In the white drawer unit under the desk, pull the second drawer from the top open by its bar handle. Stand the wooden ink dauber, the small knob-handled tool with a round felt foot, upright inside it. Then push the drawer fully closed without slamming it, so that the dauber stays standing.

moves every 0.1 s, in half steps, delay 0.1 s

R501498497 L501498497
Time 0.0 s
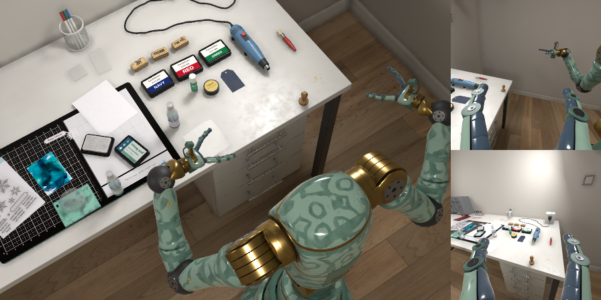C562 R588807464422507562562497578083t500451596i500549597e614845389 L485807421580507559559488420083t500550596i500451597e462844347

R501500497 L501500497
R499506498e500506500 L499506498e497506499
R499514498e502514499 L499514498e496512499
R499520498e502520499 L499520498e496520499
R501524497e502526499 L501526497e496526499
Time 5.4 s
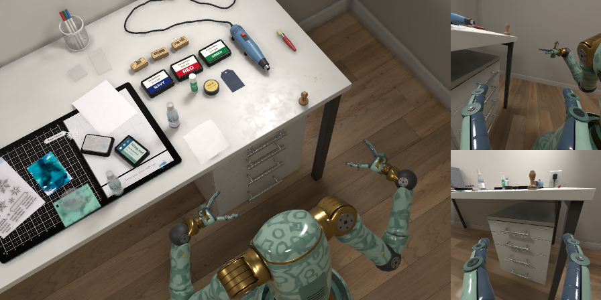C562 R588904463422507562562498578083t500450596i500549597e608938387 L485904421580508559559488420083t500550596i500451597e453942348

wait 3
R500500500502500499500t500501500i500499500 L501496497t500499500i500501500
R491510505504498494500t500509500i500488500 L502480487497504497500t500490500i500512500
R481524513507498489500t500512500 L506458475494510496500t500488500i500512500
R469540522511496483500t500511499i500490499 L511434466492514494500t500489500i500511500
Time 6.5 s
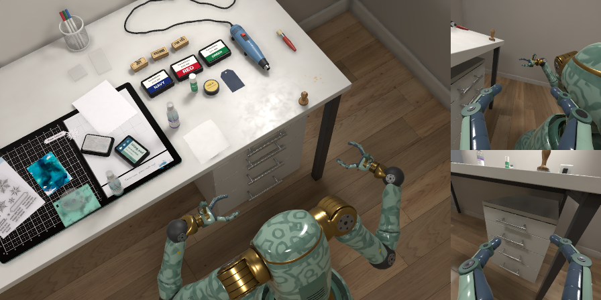C562 R578917470421514559556477580052t500467596i500529597e604943391 L490883412588509546547476415052t500533597i500470597e438928358

R448558527514492474500t500506500i500495500 L558410496489512498500t500497500i500501500
R447554525514492474500t500507500i500496500 L567416508489508500500t500494500i500518497
R447552523516494473500t500508500 L573424519491504503500t500499500i500502500
R448550521516494473500t500502500i500490498 L577436532492500507500t500499500
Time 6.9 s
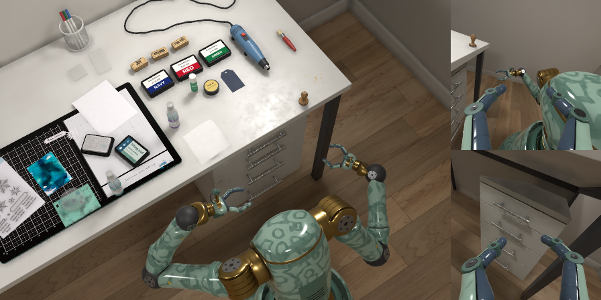C562 R567930476421523557546459579037t500474596i500522597e600946394 L503865412592512538540468414037t500527597i500479596e431906377

R449550518514492474500t500515496i500474490 L579448544494496508500t500499500
R450548516515492476500t500506499i500492498 L578464559496492512500i500497500
R450544514515494476500t500500501i500508502 L574478571497490514500
R452540513514494474500i500515505 L566494578499486515500
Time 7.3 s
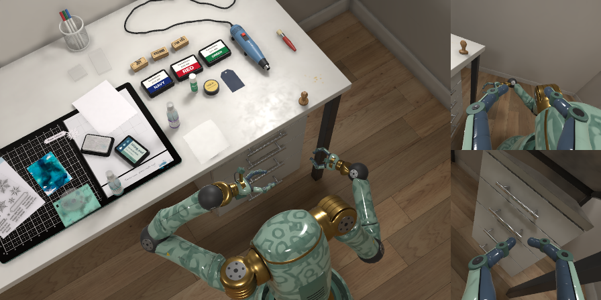C562 R555941480424531557532442575011t500484595i500506593e597948397 L519856424589521541545468417041t500527597i500474597e437886396

R453540512516494473500t500496501 L557506584501484515500
R455538510516492473500 L549514589502484516500
R458536508514492474500i500502500 L541520591502484518500
R460532508514494474500 L534524594504482518500
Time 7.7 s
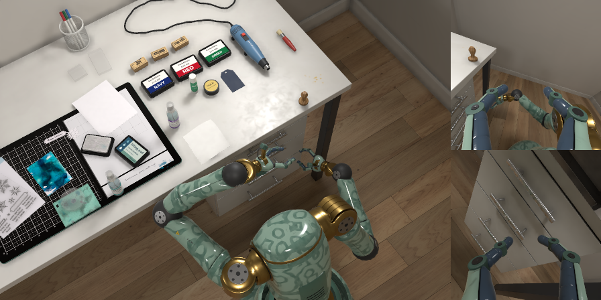C562 R545950483428540557515429569029t500479596i500519597e594950401 L531858443581531550558474423041t500526597i500474597e448878407

R462530507514494474500 L530528596504482516500
R464530506514494474500 L525530595504482516500
R466528506514492474500 L521532594504482518500
R468526505515492476500 L517532594504480518500
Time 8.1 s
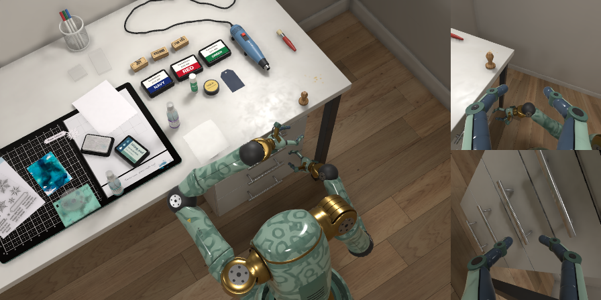C562 R537957485434547558498421562030t500479596i500520597e590951404 L537864464569539561570483431041t500526597i500474597e458876415

R470526506515494476500e474510511 L512534593504480518500
R472524506514494474500e472510512 L509532590506482517500
R474522505514494474500e477508513 L508530582505484515500
R480516505512494479500e484506510 L505522562504488511500
